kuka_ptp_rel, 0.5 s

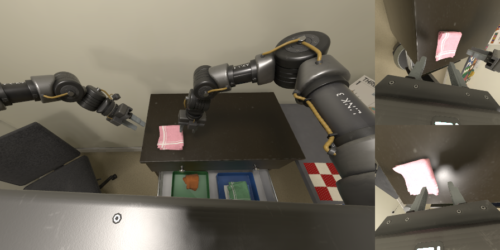R joints 90 3 -114 94 -55 -1 -4, 471 19 470, -1 19 -98, 8 -98 -19, 51. L joints 84 56 -109 105 -41 18 -44, 468 245 497, -4 -62 -79, -5 -78 62, 55. Torso joints 934. Base. Camera 120 4 1054, 54 2 -84, 4 -100 0

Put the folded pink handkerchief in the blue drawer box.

R: PTP_REL {A1 -3.61, A2 -9.70, A3 -2.52, A4 -12.03, A5 -2.18, A6 1.71, A7 -0.80}
L: PTP_REL {A1 5.36, A2 4.10, A3 -0.74, A4 -0.72, A5 -6.90, A6 7.67, A7 -7.97}
L: GRIP(59.9)
